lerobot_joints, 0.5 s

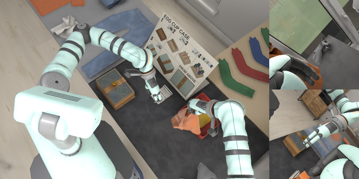R joints 82 58 -65 95 146 -80 -29, 453 -97 358, -1 4 -100, -20 98 4, 0, tips 9 34 105, 17 40 105, 3 43 107. L joints 64 57 -58 116 114 -69 -4, 390 75 281, 0 -2 -100, -2 100 -2, 38, tips 12 -14 104, 18 -65 105, 4 -65 105. Torso joints 320. Base. Camera 87 -229 1228, 24 36 -90, 82 -57 0
{"right_j1.pos": 81.6, "right_j2.pos": 57.9, "right_j3.pos": -65.2, "right_j4.pos": 95.2, "right_j5.pos": 145.8, "right_j6.pos": -80.1, "right_j7.pos": -29.3, "right_grip.pos": 0, "right_thumb_x.pos": 9.3, "right_thumb_y.pos": 34.4, "right_thumb_z.pos": 105.3, "right_index_x.pos": 16.6, "right_index_y.pos": 39.9, "right_index_z.pos": 104.7, "right_middle_x.pos": 3.2, "right_middle_y.pos": 43.1, "right_middle_z.pos": 107.0, "left_j1.pos": 64.0, "left_j2.pos": 57.4, "left_j3.pos": -57.5, "left_j4.pos": 116.3, "left_j5.pos": 114.2, "left_j6.pos": -68.5, "left_j7.pos": -4.0, "left_grip.pos": 47, "left_thumb_x.pos": 12.5, "left_thumb_y.pos": -14.4, "left_thumb_z.pos": 104.5, "left_index_x.pos": 17.9, "left_index_y.pos": -64.6, "left_index_z.pos": 105.2, "left_middle_x.pos": 3.6, "left_middle_y.pos": -64.7, "left_middle_z.pos": 105.3, "t1.pos": 320.1, "forward.pos": 0.0, "left.pos": 0.0, "turn_left.pos": 0.0}

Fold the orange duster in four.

{"right_j1.pos": 81.6, "right_j2.pos": 57.9, "right_j3.pos": -65.2, "right_j4.pos": 95.2, "right_j5.pos": 145.8, "right_j6.pos": -80.1, "right_j7.pos": -29.3, "right_grip.pos": 0, "right_thumb_x.pos": 15.0, "right_thumb_y.pos": 56.5, "right_thumb_z.pos": 96.8, "right_index_x.pos": 16.3, "right_index_y.pos": 27.4, "right_index_z.pos": 99.3, "right_middle_x.pos": 4.0, "right_middle_y.pos": 33.8, "right_middle_z.pos": 102.0, "left_j1.pos": 64.0, "left_j2.pos": 57.4, "left_j3.pos": -57.5, "left_j4.pos": 116.3, "left_j5.pos": 114.2, "left_j6.pos": -68.5, "left_j7.pos": -4.0, "left_grip.pos": 47, "left_thumb_x.pos": 12.6, "left_thumb_y.pos": -14.1, "left_thumb_z.pos": 104.5, "left_index_x.pos": 17.9, "left_index_y.pos": -65.1, "left_index_z.pos": 105.1, "left_middle_x.pos": 3.7, "left_middle_y.pos": -64.7, "left_middle_z.pos": 105.3, "t1.pos": 320.1, "forward.pos": 0.0, "left.pos": 0.2, "turn_left.pos": 0.0}
